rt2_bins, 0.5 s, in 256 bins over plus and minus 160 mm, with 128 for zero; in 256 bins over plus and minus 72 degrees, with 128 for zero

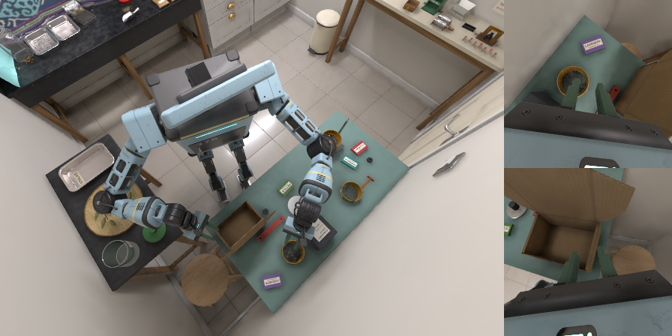R 467 -163 151, 45 46 -77, 71 -70 -1, 34. L 627 129 177, 38 -37 -85, -71 -71 0, 30. Base. Camera 627 -24 1168, -35 12 -93, 36 93 -2

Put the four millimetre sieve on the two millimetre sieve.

0 128 128 128 128 128 128 176 124 122 55 129 129 128 185 128 128 128
